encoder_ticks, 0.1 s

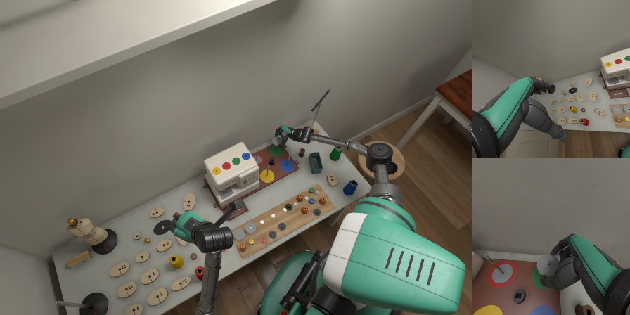R joints 55 67 -70 75 56 -32 72, 594 -466 116, 26 33 -91, 76 -65 -1, 31, tips 15 14 125, 15 75 125, 6 45 63, -10 42 56, -22 42 51. L joints 110 43 -50 94 75 -115 43, 462 206 618, 0 0 -100, -100 0 0, 96, tips 15 12 123, 21 -106 124, 4 -106 125, -13 -107 122, -28 -104 102. Torso joints 298. Base. Camera 195 312 1507, 32 -36 -88, -79 -62 -4
2677,2814,1254,2904,2689,1686,2866,31,15,14,125,15,75,125,6,45,63,-10,42,56,-22,42,51,3302,2533,1476,3117,2902,736,2532,96,15,12,123,21,-106,124,4,-106,125,-13,-107,122,-28,-104,102,298,0,0,2048

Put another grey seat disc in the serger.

2641,2766,1249,2838,2661,1739,2876,15,16,24,124,16,66,124,6,45,63,-10,42,57,-21,42,51,3302,2534,1476,3116,2902,736,2532,96,15,12,123,21,-106,124,4,-106,125,-13,-107,122,-28,-104,102,298,0,0,2048
